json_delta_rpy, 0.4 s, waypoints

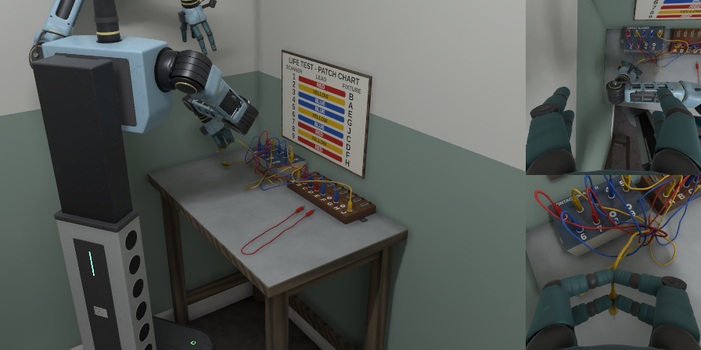R 499 -136 114, 26 -48 -84, -89 -46 -1, 0, tips 19 -6 110, 19 5 110, -19 9 109, -19 -9 109. L 446 -61 500, 29 2 -96, -51 -84 -17, 112, tips 19 66 131, 19 -66 131, -19 -66 131, -19 66 131. Base. Camera -1132 -926 853, 84 34 -43, 37 -93 -2

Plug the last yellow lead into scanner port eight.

{"right": {"position": {"x": 14.8, "y": -36.0, "z": 39.1}, "rotation": {"roll": -31.2, "pitch": -14.6, "yaw": 26.6}, "thumb": {"thumb_x": 0.0, "thumb_y": 12.5, "thumb_z": -11.5}, "index": {"index_x": 0.0, "index_y": -18.9, "index_z": -18.4}, "middle": {"middle_x": 0.0, "middle_y": -17.5, "middle_z": -16.5}, "ring": {"ring_x": 0.0, "ring_y": 17.5, "ring_z": -15.5}}, "left": {"position": {"x": -0.2, "y": -0.1, "z": 0.1}}, "base": {"forward": 0.0, "left": 0.1, "turn_left": 0.0}}
